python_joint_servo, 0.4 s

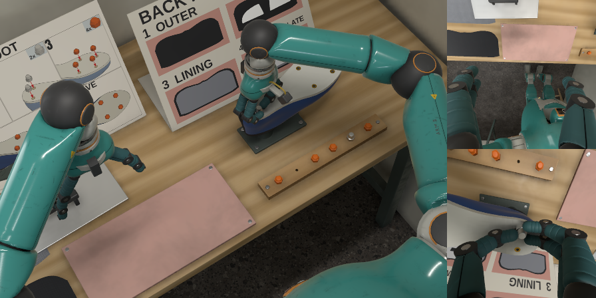R joints 109 57 -64 86 94 -100 -51, 565 -165 138, 0 0 -100, -27 96 0, 7, tips 0 -13 129, 12 10 131, -12 11 132. L joints 138 74 -69 93 -61 116 -32, 455 224 357, 0 0 -100, 0 -100 0, 126, tips 0 75 145, 12 -74 147, -12 -74 147. Torso joints 392. Base. Camera -151 303 1386, 46 -24 -85, -52 -86 -4
right.servo_j([1.898, 1.000, -1.118, 1.507, 1.637, -1.737, -0.896])
right.gripper.move(0.007)
right.move_thumb(0.000, -0.013, 0.129)
right.move_index(0.012, 0.010, 0.131)
right.move_middle(-0.012, 0.011, 0.132)
left.servo_j([2.400, 1.295, -1.208, 1.620, -1.069, 2.018, -0.566])
left.gripper.move(0.126)
left.move_thumb(0.000, 0.075, 0.145)
left.move_index(0.012, -0.074, 0.147)
left.move_middle(-0.012, -0.074, 0.147)
torso.move(0.392)
base.move(0.000, 0.000, 0.000)

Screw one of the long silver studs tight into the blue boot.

right.servo_j([1.901, 1.002, -1.134, 1.504, 1.644, -1.724, 0.001])
right.gripper.move(0.000)
right.move_thumb(0.000, -0.002, 0.122)
right.move_index(0.012, -0.001, 0.125)
right.move_middle(-0.012, -0.002, 0.124)
left.servo_j([2.395, 1.295, -1.211, 1.621, -1.070, 2.014, -0.567])
torso.move(0.394)
